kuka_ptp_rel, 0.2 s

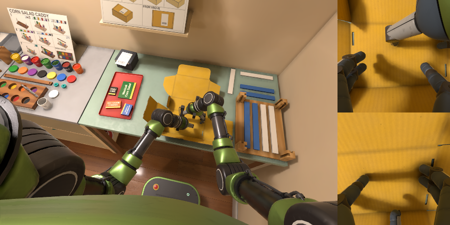R joints -15 13 75 39 -80 99, 526 -34 19, 0 -1 -100, 3 -100 1, 90, tips 0 -54 145, 12 53 147, -12 53 147. L joints -21 -8 101 37 -65 88, 474 25 51, 41 -5 -91, -10 -99 0, 99, tips 0 58 146, 12 -58 147, -12 -57 147. Torso joints 755. Base. Camera 93 14 891, 45 10 -89, 21 -98 0

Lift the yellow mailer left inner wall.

R: GRIP(90.7)
L: PTP_REL {A1 0.34, A2 -0.19, A3 -2.39, A4 -1.31, A5 2.40, A6 -1.54}
L: GRIP(99.5)
